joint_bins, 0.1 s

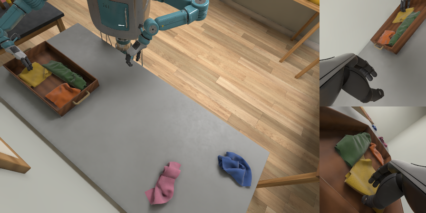R joints 62 48 -65 28 134 -69 -112, 548 -448 837, 23 13 -97, 39 90 21, 33, tips 15 23 125, 21 71 125, 4 71 126. L joints 116 68 -116 128 72 -46 31, 438 224 1012, 0 1 -100, -81 58 1, 34, tips 15 -23 125, 21 -72 126, 4 -71 125. Torso joints 326. Base. Camera 1124 438 1792, -49 0 -87, -21 97 12

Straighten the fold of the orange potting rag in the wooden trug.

127 133 127 139 126 133 134 96 128 128 128 128 128 128 128 128 128 128 128 128 128 128 128 128 90 128 128 128 128 128 128 128 128 128 128 128 128 128
